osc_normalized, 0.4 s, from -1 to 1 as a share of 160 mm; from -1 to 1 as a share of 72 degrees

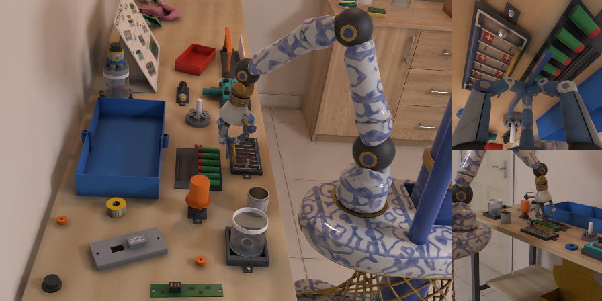R 440 -199 74, 14 -6 -99, 99 1 14, 1, tips 0 -11 132, 6 5 132, -6 5 132. Base. Camera 574 1213 994, -8 -83 -56, -100 3 9

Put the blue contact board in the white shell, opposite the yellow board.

[-0.484, -0.158, -0.095, 0.048, 0.078, 0.001, 1.00, 0.000, 0.000, 0.000, 0.000, 0.000, 0.000, 0.000, 0.000, 0.000, 0.000, 0.000, 0.000]
